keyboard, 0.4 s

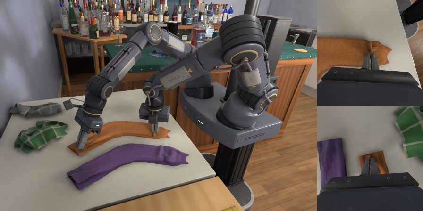R -262 501 578, -33 90 -30, -67 0 74, 3. L 6 503 691, 3 98 21, 98 0 -17, 3. Base. Camera 1301, 2 49 87, 100 -4 0

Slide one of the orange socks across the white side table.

R> s1 z13 L> d6 s2 z16
